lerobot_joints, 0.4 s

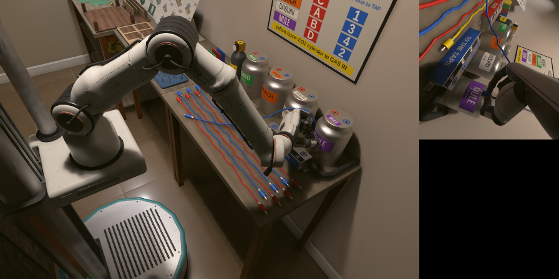R joints 37 47 98 90 71 117, 771 -282 166, 90 -29 -32, 32 95 2, 1, tips 28 50 154, 29 81 158, 9 64 88, -15 61 79, -31 59 72. Torso joints 595. Base. Camera 69 -696 866, 36 59 -72, 87 -50 2
{"j1.pos": 37.2, "j2.pos": 46.6, "j3.pos": 97.7, "j4.pos": 89.7, "j5.pos": 70.8, "j6.pos": 117.3, "grip.pos": 1, "thumb_x.pos": 27.7, "thumb_y.pos": 49.7, "thumb_z.pos": 153.7, "index_x.pos": 28.9, "index_y.pos": 80.7, "index_z.pos": 157.9, "middle_x.pos": 9.1, "middle_y.pos": 63.9, "middle_z.pos": 88.4, "ring_x.pos": -14.7, "ring_y.pos": 60.9, "ring_z.pos": 79.3, "little_x.pos": -31.5, "little_y.pos": 59.3, "little_z.pos": 72.1, "t1.pos": 595.0, "forward.pos": 0.0, "left.pos": 0.0, "turn_left.pos": 0.0}

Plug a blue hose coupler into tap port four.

{"j1.pos": 37.0, "j2.pos": 46.9, "j3.pos": 97.8, "j4.pos": 90.7, "j5.pos": 71.0, "j6.pos": 116.5, "grip.pos": 0, "thumb_x.pos": 28.8, "thumb_y.pos": 67.5, "thumb_z.pos": 145.9, "index_x.pos": 29.1, "index_y.pos": 63.5, "index_z.pos": 147.5, "middle_x.pos": 9.1, "middle_y.pos": 63.9, "middle_z.pos": 88.3, "ring_x.pos": -15.1, "ring_y.pos": 61.3, "ring_z.pos": 78.7, "little_x.pos": -30.4, "little_y.pos": 59.5, "little_z.pos": 72.0, "t1.pos": 595.0, "forward.pos": 0.0, "left.pos": 0.0, "turn_left.pos": 0.0}
